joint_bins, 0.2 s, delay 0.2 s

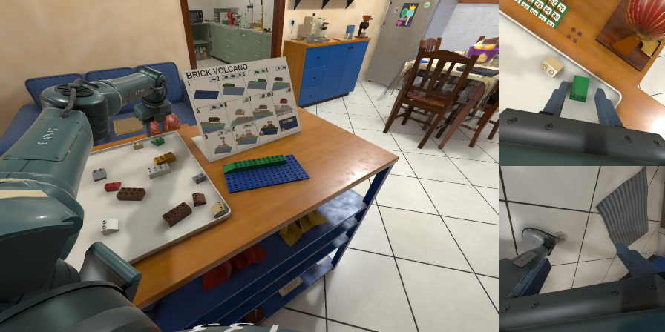R joints 28 51 -123 85 -126 31 -68, 6 -339 481, -43 0 -90, -69 -64 33, 110. L joints 95 55 -112 32 -94 73 63, 514 691 918, 3 37 -93, 99 -12 -1, 46. Torso joints 355. Base. Head 30 39. Camera 104 43 1294, 67 39 -63, 50 -86 0

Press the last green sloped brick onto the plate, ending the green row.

128 128 128 128 128 128 128 255 124 127 129 127 129 125 129 106 128 128 128 128 128 128
